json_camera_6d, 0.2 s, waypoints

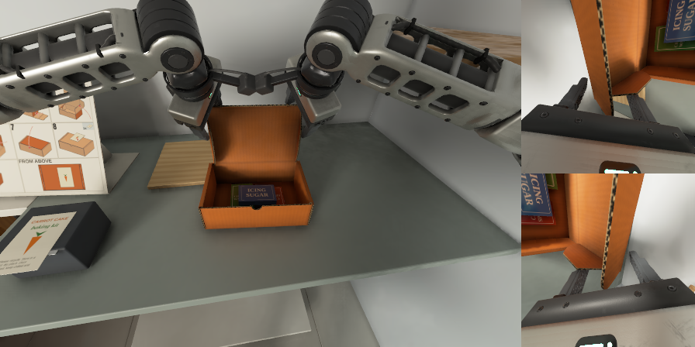R 82 -126 440, -3 17 98, -38 -91 15, 74. L -108 -118 432, -4 18 98, -31 93 -18, 72. Base. Head 6 40. Camera 388, 0 -77 -64
{"right": {"position": [0.082, -0.126, 0.440], "rotation": [-0.923, 0.372, -0.096, -0.383, -0.912, 0.148], "gripper": 0.074}, "left": {"position": [-0.108, -0.118, 0.432], "rotation": [0.951, 0.308, -0.019, -0.306, 0.935, -0.180], "gripper": 0.072}, "base": [0.000, 0.000, 0.000], "head": [0.098, 0.698]}

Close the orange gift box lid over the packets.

{"right": {"position": [0.083, -0.111, 0.435], "rotation": [-0.924, 0.368, -0.105, -0.381, -0.910, 0.165], "gripper": 0.055}, "left": {"position": [-0.109, -0.103, 0.426], "rotation": [0.953, 0.301, -0.023, -0.300, 0.933, -0.198], "gripper": 0.058}, "base": [0.000, 0.000, 0.000], "head": [0.098, 0.698]}
